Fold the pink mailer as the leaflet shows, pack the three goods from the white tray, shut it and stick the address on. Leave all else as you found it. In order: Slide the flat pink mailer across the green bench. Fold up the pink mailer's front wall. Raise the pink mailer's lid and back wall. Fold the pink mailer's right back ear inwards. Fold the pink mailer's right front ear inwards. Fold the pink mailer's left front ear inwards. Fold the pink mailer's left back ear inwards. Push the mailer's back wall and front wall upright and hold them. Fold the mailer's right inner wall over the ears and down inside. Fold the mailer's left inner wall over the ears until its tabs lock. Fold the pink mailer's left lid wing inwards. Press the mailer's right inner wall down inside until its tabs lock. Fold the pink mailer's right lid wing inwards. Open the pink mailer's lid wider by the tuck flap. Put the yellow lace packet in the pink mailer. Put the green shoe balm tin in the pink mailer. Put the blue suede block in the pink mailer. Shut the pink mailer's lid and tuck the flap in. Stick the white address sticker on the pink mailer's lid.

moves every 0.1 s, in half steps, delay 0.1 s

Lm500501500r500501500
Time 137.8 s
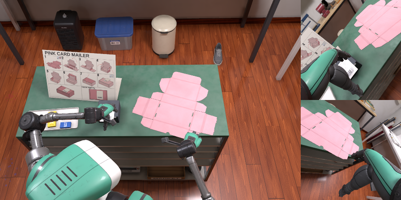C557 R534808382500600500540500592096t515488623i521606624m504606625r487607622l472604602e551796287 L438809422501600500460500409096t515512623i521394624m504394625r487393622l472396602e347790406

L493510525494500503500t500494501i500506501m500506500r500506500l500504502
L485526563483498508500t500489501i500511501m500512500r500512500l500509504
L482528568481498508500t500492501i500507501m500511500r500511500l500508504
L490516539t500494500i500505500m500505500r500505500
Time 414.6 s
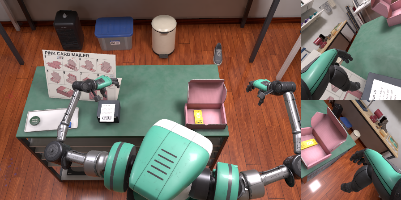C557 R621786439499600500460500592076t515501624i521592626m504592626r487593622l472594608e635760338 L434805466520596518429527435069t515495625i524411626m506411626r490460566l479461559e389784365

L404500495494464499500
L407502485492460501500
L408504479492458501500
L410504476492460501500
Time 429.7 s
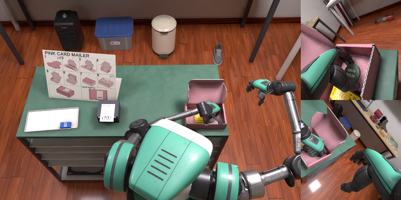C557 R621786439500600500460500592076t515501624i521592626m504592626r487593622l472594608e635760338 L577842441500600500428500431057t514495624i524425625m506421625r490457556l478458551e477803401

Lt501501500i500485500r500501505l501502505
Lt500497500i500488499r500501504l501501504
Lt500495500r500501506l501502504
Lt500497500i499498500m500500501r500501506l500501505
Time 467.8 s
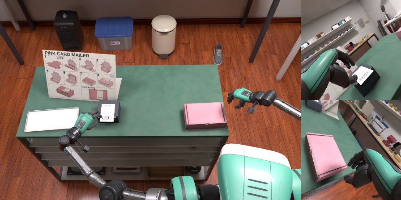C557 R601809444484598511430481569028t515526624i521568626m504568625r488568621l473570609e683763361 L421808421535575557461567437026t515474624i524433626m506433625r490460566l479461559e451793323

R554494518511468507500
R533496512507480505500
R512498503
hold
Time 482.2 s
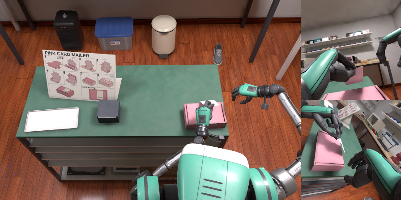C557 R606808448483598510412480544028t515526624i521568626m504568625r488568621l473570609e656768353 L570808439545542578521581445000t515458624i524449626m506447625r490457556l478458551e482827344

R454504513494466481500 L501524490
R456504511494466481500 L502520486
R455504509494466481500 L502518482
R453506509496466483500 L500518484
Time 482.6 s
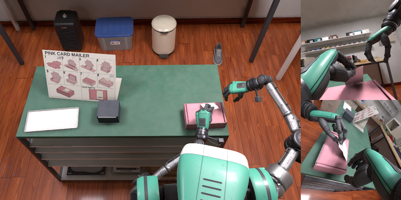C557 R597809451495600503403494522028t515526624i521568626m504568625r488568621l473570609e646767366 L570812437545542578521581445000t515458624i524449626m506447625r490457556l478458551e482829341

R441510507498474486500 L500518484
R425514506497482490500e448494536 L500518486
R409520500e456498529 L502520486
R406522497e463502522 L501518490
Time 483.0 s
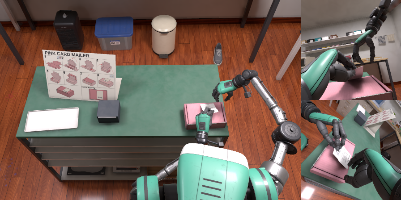C557 R584812452503600500400503505028t515526624i521568626m504568625r488568621l473570609e635766375 L570816434545542578521581445000t515458624i524449626m506447625r490457556l478458551e481830339

R436516497 L501518490
L501516490
R498500500 L501522490
R500504498 L501522492
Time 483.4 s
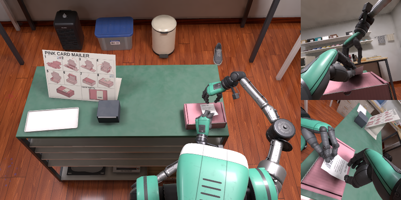C557 R574815452504600500400504505028t515526624i521568626m504568625r488568621l473571609e630767378 L570820432545542578521581445000t515458624i524449626m506447625r490457556l478458551e481831337

R490522499 L498516496
R484540498 L498506498
R486546500
R494540499
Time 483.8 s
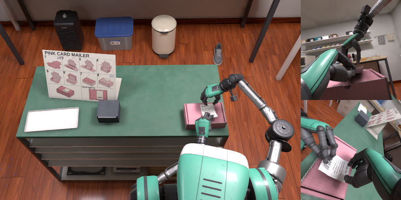C557 R572820451504600500400504505028t515526624i521568626m504568625r488568621l473571609e629769378 L570823432545542578521581445000t515458624i524449626m506447625r490457556l478458551e481831336

R498530500
R500522498
R500516500
R500516500 L500500500
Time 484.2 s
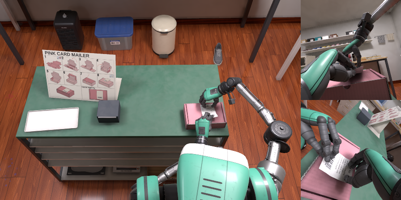C557 R571826451503600499400503505028t515526624i521568626m504568625r488568621l473571609e628772378 L570823432545542578521581444000t515458624i524449626m506447625r490457556l478458551e481831336

R500516500
R502520498
R502522500i500502500
Rm500502501
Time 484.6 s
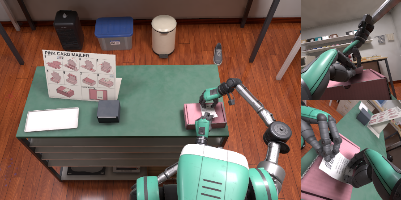C557 R571827451502600500400502505026t515525624i521566625m504566624r488568621l473571609e628773378 L570823431545542579521581445000t515458624i524449626m506447625r490457556l478458551e481831336

Ri501504501
Rm500503502
Rt500501500
Ri500505501m500504502 Lt503489496i498506497m500504498
R504520498 Lt501500500i500501500m500501500
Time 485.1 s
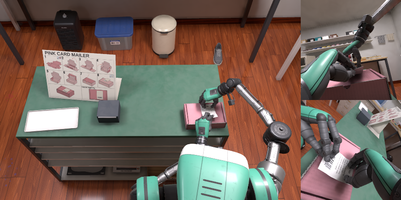C557 R570827452502600500400502505026t515525624i521566625m504566624r488568621l473571609e628773379 L570823431545542579521581445000t515458624i524450626m506447625r490457556l478458551e481831336

Ri500506501m500505502 L500498502t500501500i500499500m500499500
Lt500502500i500498500m500498500
Rt499501500i500506502m499505503 Lt500502500i500495501m500498500
Lt501502499i500498499m500497500
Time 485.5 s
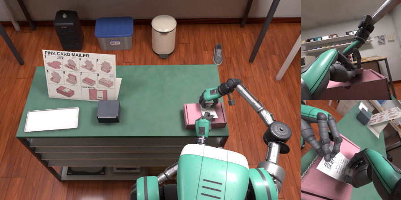C557 R571827452502600501400502505026t515526624i521566625m504567624r488568621l473571609e628773378 L570823431545542578521581445000t514461625i523450626m506445625r490457556l478458551e481831336

Ri500506502 Li501491501m500499500
Rm500505503 Lt501502500i501494501
Rt500499500i501507501 Lt501501500i500497500m500501500
Rm500506503
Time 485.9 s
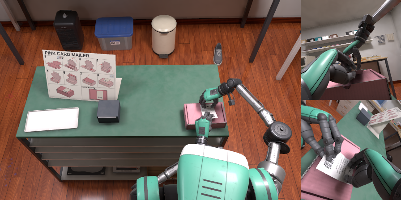C557 R571827451502600501400502505025t515527624i521566625m504567625r488568621l473571609e628773378 L570823432545542579521581445005t514463624i524443626m506443625r490457556l478458551e481831336

Ri501508501 Lt502503500i500497499m500498500r500501502l500501501
Li500496500m500497500r500502506l501502505
Rm499507503 Lt502503500r500502504l500502503
Li500499500r500502507l501502505
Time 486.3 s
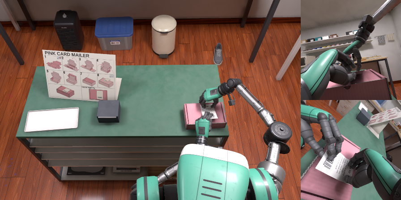C557 R571827452502600501400502505027t514526624i521568625m504567625r488568621l473571609e628773378 L570823432545542579521581445010t514466624i524441626m506442625r490458559l478459554e481831336

Ri500507502 Lt502504500i500497500m500497501l500500503
L502498502t503503500r500501505l500500503
Rm499508503 Lt503503500m500497500r500500502l500500502
Lr500500501l501501502
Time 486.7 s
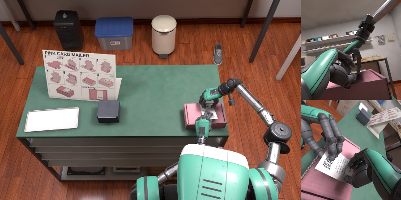C557 R571827451502600501400502505027t514526624i521568626m504567625r488568621l473571609e628773378 L570822432545542579521581445016t514470624i524438626m506439626r490460565l478460557e481831336

Ri500506501 L500500496l501500501
L498500486t503500500l501500501
Rm500508503 L497502477t502499500
L495504477t499498500
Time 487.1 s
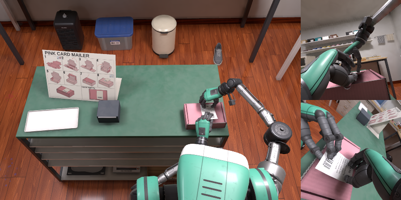C557 R571827451502600501400502505028t514526624i521569626m504568625r488568621l473571609e628773378 L570822429545542579521581445018t517471624i524438626m506438625r490460566l479461559e480831335

L496504479
L496502479
L493502477
Ri500505500 L489500475
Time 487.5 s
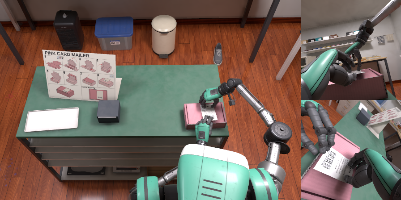C557 R571827451502600501400502505028t514526624i521569626m504568625r488568621l473571609e628773378 L569823424545542579521581445016t516469624i524438626m506438625r490460566l479461559e478833332

L485498472
L485498472
Ri500504501m500508503 L486498478
hold
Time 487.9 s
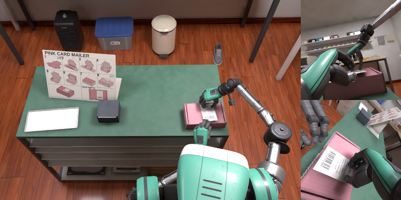C557 R571827452502600501400502505028t514526624i521569625m504567625r488568621l473571609e628773378 L566822418545542579521581445016t516469624i524438626m506438625r490460566l479461559e475834328

Ri500503501
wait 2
Ri500502501 L500500502
Rm500509504
R502516500t501499500i499503501m500510504r500501500l500501500 L479496504t499506500i500494500m500494500
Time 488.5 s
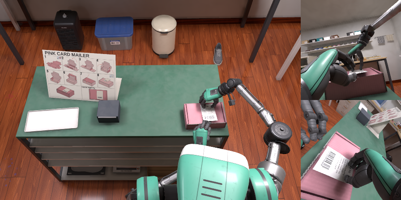C557 R571827452502600501400502505028t514526624i521569625m504567625r488568621l473571609e628773378 L566822417545542579521581445016t516469624i524438626m506438625r490460566l479461559e474834327

R502506500 L441484505t499510500i500490500m500490500e448492494
R500498500t500498500i499504500m500511503r500502500l500502500 L411474506e421486489
R498488500i500501500m500511502 L399470507e413478486
R498486486t500499500i501498499 L401464507e417472486
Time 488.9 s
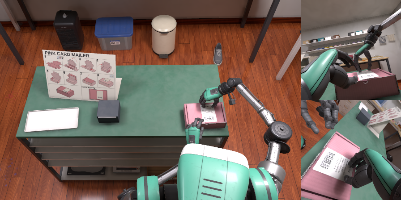C557 R571826452503600500400503505034t515524624i520572626m504573627r488570621l473572609e628773378 L554818418545542579520581445034t515478624i524429626m506428625r490460566l479461559e465833326

R496488463m500500499e532486484 L406456509t501506500i500494500m500494500e423466491
R497502457m500493498 L412448512t501512500i500489499m500489500e428462498
R499512474m500492498 L418442517t500513500i500488499m500488500
R501522492m500494498 L436452515t500509500i500492500
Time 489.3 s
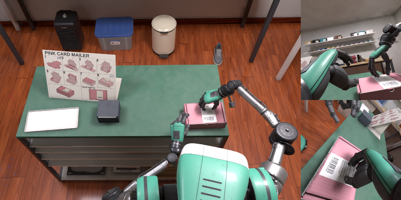C557 R570825446503600500400503505034t515524624i521570625m504574627r488570621l473572609e633771376 L535809420545542579520581445050t515486624i524420625m506420625r490460566l479461559e448826324

R500524500m500497499 L465476510
R500510500 L490496503498498500500
R504488500
R505480489 L504500500
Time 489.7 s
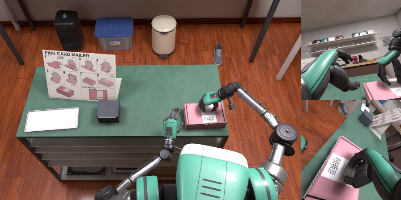C557 R570827445503600500400503505031t515524624i521569625m504569625r488570621l473572609e634772375 L528804421545543578521581444062t515492624i524415626m506415625r490460566l479461559e441821324

R502482464
R501498454
R501512470
R501522492
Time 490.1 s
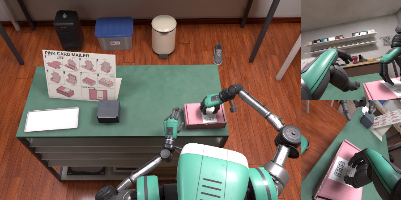C557 R571825439503600500400503505032t515524624i521570625m504570625r488570621l473572609e639771372 L528804421545543579521581444062t515492624i524415626m506415625r490460566l479461559e441821324

R500526502
R500510502
R502486500e500488502
R503478488
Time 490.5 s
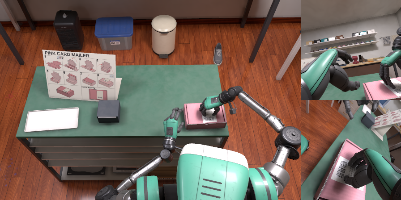C557 R571827439503600500400503505031t515524624i521570625m504569625r488570621l473572609e639772372 L528804421545543579521581445062t515492624i524415626m506415625r490460566l479461559e441821324

R502480466
R503498456
R501512472
R501522492
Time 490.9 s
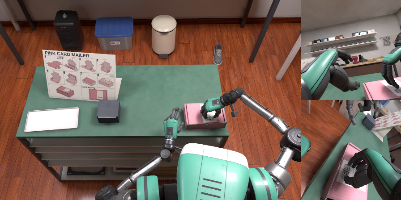C557 R571825433503600500400503505032t515524624i521570625m504570625r488570621l473572609e643770369 L528804421545543579521581444062t515492624i524415626m506415625r490460566l479461559e441821324

R500524502
R500508502
R500486500
R514460504500506504500t500494500i500507500m500508501r500506500l500506500
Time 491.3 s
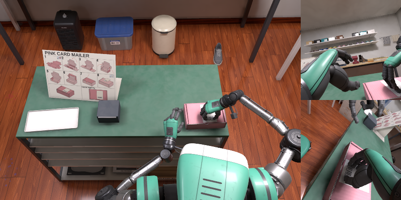C557 R571827432503600500400503505031t515524624i521570625m504569625r488570621l473572609e643771368 L528804421545543579521581444062t515492624i524415626m506415625r490460566l479461559e441821324

R537438512501516510500t500490500i500511500m500512500r500510500l500510500
R559430515502524516500t500495500i500505500m500505500r500505500l500505500e541478462
R567434516504528519500t500493500i500506500m500506500r500506500l500506500
R569444514504528519500t500490500i500509500m500508500r500509500l500509500
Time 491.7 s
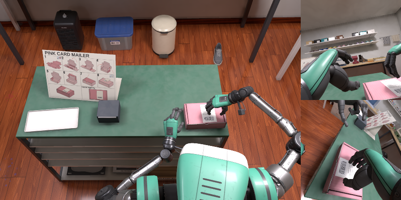C557 R579816435495600501402495517047t515517624i521578625m504578625r488578621l473580610e648769364 L528804422545543579521580444062t515492624i524415626m506415625r490460566l479461559e441821324

R571458514504530517500t500489500i500510500m500510500r500511500l500510499
R573468514504530515500
R577470513505530513500r500503500
R577470513507530513500
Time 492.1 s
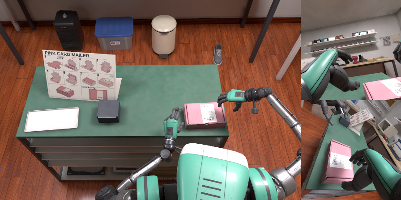C557 R593807438484599507408483536067t515506624i521587625m504588625r488589621l473590609e656767354 L528804422545543579521581444062t515492624i524415626m506415625r490460566l479461559e441821324

R577470513507532513500
R561476509505526511500
R532486506
hold
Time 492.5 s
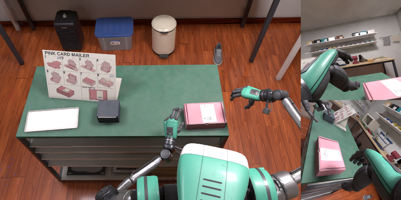C557 R607802440479597514419474552068t515505624i521588625m504588625r488589621l473590609e661767344 L528804421545543579521581444062t515492624i524415626m506415625r490460566l479461559e441821324

R498500502
R500500500500500500500
R500500498
hold
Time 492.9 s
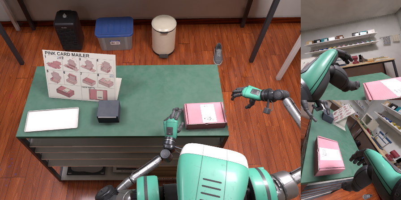C557 R607801440479597514419474552068t515505624i521588625m504588625r488589621l473590609e662767344 L528804422545543579521580444062t515492624i524415626m506415625r490460566l479461559e441822324

hold
hold
hold
hold
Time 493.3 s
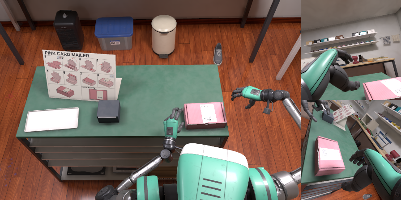C557 R607802440478597514419474552068t515505624i521588625m504588625r488589621l473590609e662767343 L528804422545543579521581444062t515492624i524415626m506415625r490460566l479461559e441822324

hold
hold
hold
hold
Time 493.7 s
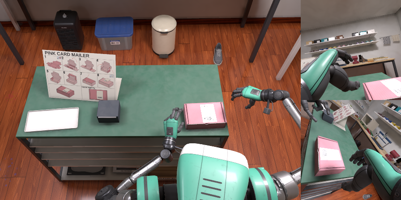C557 R607802440478597514419474552068t515505624i521588625m504588625r488589621l473590609e662767343 L528804422545543579521581444062t515492624i524415626m506415625r490460566l479461559e441822324

done
